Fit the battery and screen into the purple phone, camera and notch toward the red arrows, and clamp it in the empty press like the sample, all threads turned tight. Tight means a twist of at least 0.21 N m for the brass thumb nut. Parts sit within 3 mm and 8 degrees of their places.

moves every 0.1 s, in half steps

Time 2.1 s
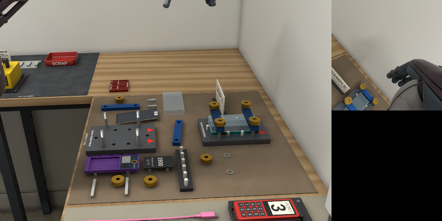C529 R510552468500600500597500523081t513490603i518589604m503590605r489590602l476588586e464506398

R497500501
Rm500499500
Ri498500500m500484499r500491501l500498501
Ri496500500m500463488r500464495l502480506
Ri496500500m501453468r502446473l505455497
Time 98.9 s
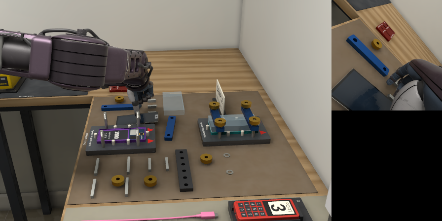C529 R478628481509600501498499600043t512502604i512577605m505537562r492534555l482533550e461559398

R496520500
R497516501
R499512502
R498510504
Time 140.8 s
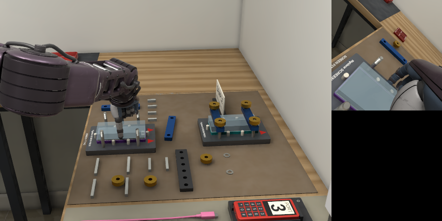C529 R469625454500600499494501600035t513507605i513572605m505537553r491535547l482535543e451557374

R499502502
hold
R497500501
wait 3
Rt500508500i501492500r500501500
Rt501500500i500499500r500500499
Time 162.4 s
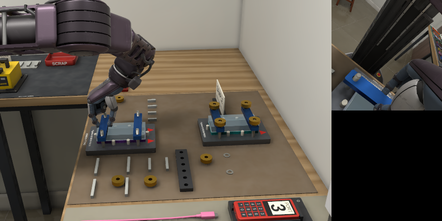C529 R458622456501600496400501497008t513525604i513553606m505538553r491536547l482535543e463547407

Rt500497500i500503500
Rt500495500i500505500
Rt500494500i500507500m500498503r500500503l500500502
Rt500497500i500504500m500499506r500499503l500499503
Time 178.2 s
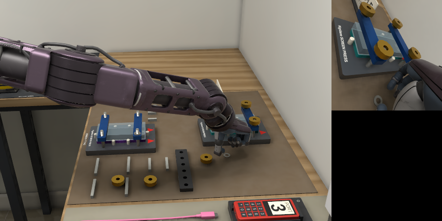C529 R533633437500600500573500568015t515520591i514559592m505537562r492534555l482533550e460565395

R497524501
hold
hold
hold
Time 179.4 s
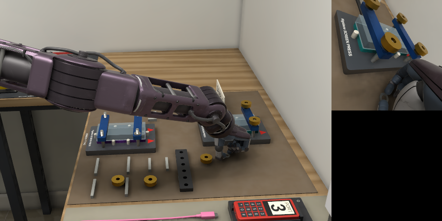C529 R533636437500600500573500568004t515526591i515549592m505537562r492534555l482533550e460568396

Rt500499499i500499499
Rt500502498i500497498m500500499r500500499l501500499
R497492501m500500497r500500497l501500498
R497474501t501504499
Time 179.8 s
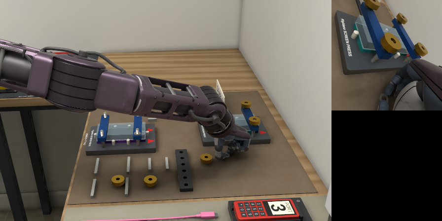C529 R533635437500600500573500568005t514525591i515548591m505537560r492534554l482533548e460567396

R495452502i501497499m500500497l500500498
R489434504t501505498m500500497r500500498l500500498e498454475
R476422513r500500498e496436470
R459416521t500504498i500496498m500500498l500501498
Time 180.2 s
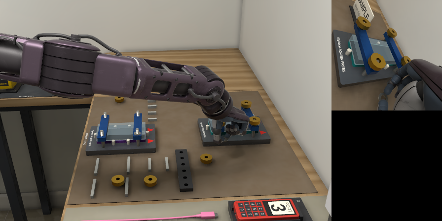C529 R530623438500600500573500568004t515526591i516549592m505537557r492534551l482533546e460559392

R438424533
R419438542r500501499
R406458549
R400474553
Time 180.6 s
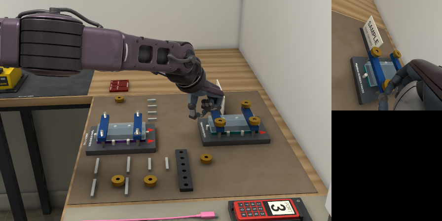C529 R516612446501600500573500568004t515526591i515549592m505537556r492535550l482534545e456547384

R397490556e490492480
R394500557
R397508556
R400516553
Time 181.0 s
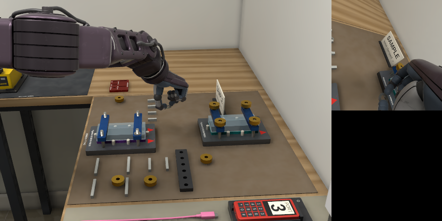C529 R496613456501600500573500568004t515526591i515549592m505537556r492535550l482534545e455546382

R406520551
R414524546
R432524537
R452524526
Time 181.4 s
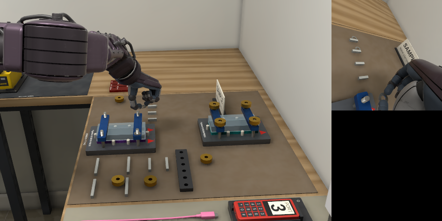C529 R482617465500600500573500568004t515526591i515549592m505537556r492535550l482534545e457549385

R471520515
R485510508
hold
hold
hold
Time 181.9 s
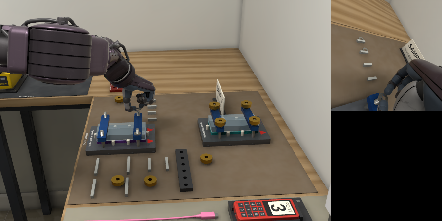C529 R479619466500600500573500568004t515526591i515549592m505537556r492535550l482534545e458551387

R498502499505500503500
R496506498511500505500
R496506498
R500506500
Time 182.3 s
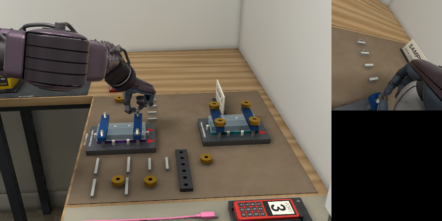C529 R479620466498600505573498568004t515526591i515549592m505537556r492535550l482534545e457553385

R502504501
R502504501
R499502502
R499504502
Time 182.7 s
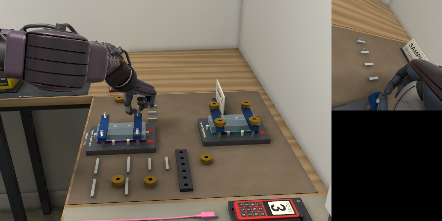C529 R479621466498600505573499568004t515526591i515549592m505537556r492535550l482534545e457553385

R499504502
R497504501
R497504501
hold
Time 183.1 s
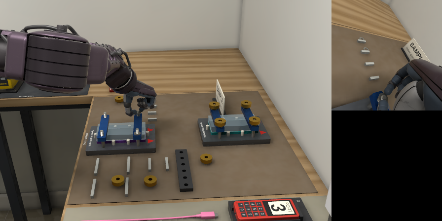C529 R479622466498600505573498568004t515526591i515549592m505537556r492535550l482534545e457554385

hold
hold
R497506501
R498512499t500503499e502502501
R500512500t500501500i500499500e501502503
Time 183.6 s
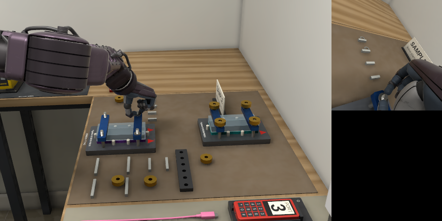C529 R479623466498600505573499568004t515526591i515549592m505537556r492535550l482534545e457554385

Rt500499500i500501500e501500503
R497500501t500496500i500504500
Rt499494501i499506500
Rt500497500i499507500m500500503r500500502l500500501
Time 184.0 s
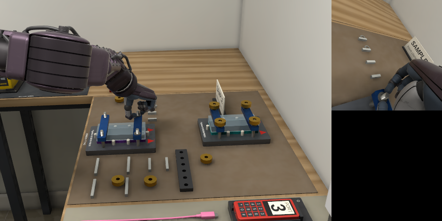C529 R479624466498600505573498568009t515522591i515552592m505537556r492535550l482534545e457554385

Rm500500504l500499503
Rm500500505l500499503
R499496502t500498500i500503500r500500502l500499503
R498482504500502500500m500500502
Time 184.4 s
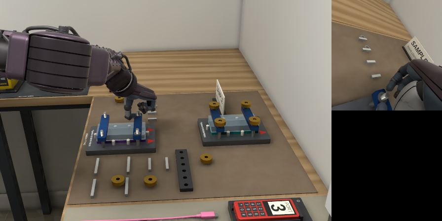C529 R479624466498600505573499568013t515521591i514557592m505537561r492535552l482533548e457554385

R500466509500506500500r500500502
R502464523500516500500m500500501l500500501
R506472538498526499500r500500501
R509488551498532499500r500499501
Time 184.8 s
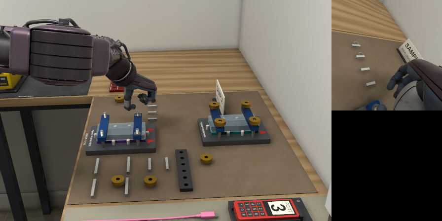C529 R480618468498600505577499563015t515520591i514559592m505537562r492535554l482532549e459552389

R511500556496536498500e525500580
R511508556498540499500
R511512556496540498500
R511516556498540499500
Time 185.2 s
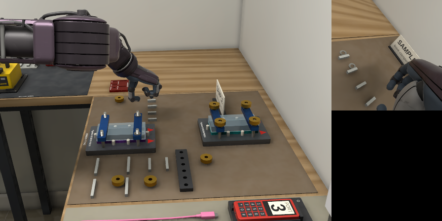C529 R483619480499600503592499540015t515520591i514559592m505537562r492534555l482532550e463553404

R511520556498538499500
R511520556498538499500e503508592
R510522555497540501500e498496598
R511524558496540500500e491494604
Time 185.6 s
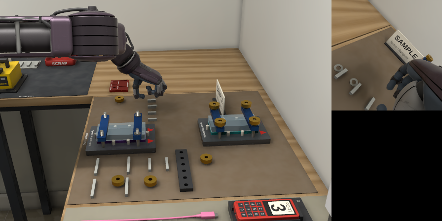C529 R486623490499600502599500515015t515520591i514559592m505537562r492534555l482532550e464555422

R510526555496538498500e486498601
R508530550498534499500e481506593
R507526541498528499500e480506577
R503518526500518500500e485504551
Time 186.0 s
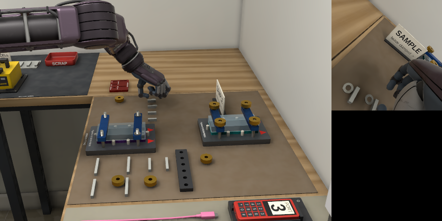C529 R488629500499600500600501492015t515520591i514559592m505537562r492534555l482532550e461556439

Re493502519
hold
hold
hold
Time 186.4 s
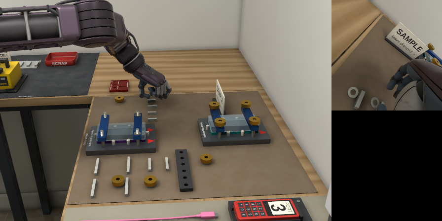C529 R488630501500600500599500488015t515520591i514559592m505537562r492534555l482532550e460556442

R497512501
R497524501498500499500
R496530498
R496528498
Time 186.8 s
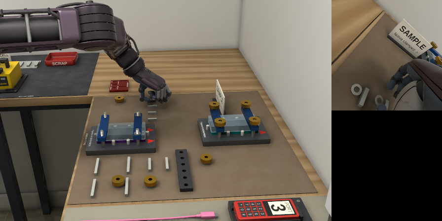C529 R488633501500600500599500488015t515520591i514559592m505537562r492534555l482532550e460558443

R498518499
hold
R497500501
Rt500505500i500495500
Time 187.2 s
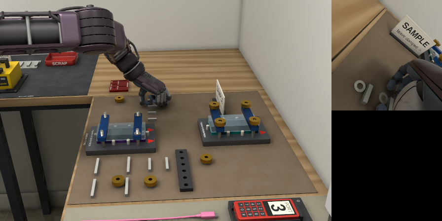C529 R488636501500600500599500488015t515520591i514558592m505537562r492534555l482532550e460560443

hold
Ri500495500
Rt500503500i501495500
Ri501495500
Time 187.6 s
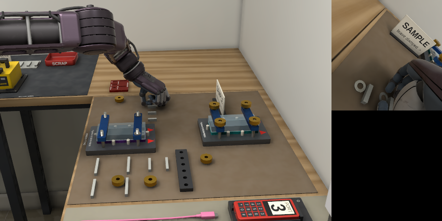C529 R488636501500600500599500488007t515525591i515552592m505537562r492534555l482532550e460560443

Ri501495500
Rt500502499i500495500
Rt500503499i500495500
Rt500500499i500499499
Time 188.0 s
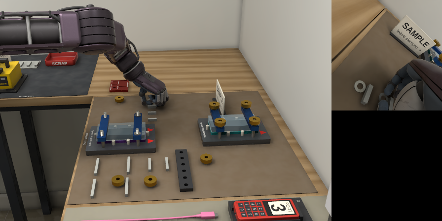C529 R488636501500600500599500488004t514526591i515549592m505537562r492534555l482532550e460560443

Rt501503498i501497498m500500498r500500498l501501499
R497498501m500500497l501500498
R497484501t501505498i501496498r500500497l501500498
R496468498m500500497l500500498
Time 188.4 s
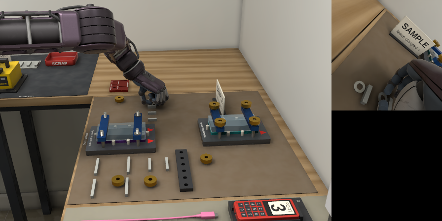C529 R488634501500600500599500488004t515526590i516548592m506537560r492534553l483533548e460560443

R485456484500496500500t500504499r500500498l500500498e509456480
R473452468501490498500m500500497r500501498
R455450446500484500500e513430449
R441450428500480500500e509418438
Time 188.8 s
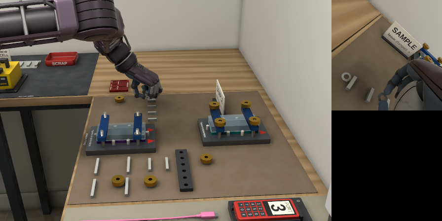C529 R482625494500600500600500496004t515526591i516548592m506537556r492534551l482533546e462550437

R432454418500478500500m500500499r499501499l500501499e504418435
R428460413499478502500e502434426
R426468413499478502500e500454420
R427472411499476502500e497468417
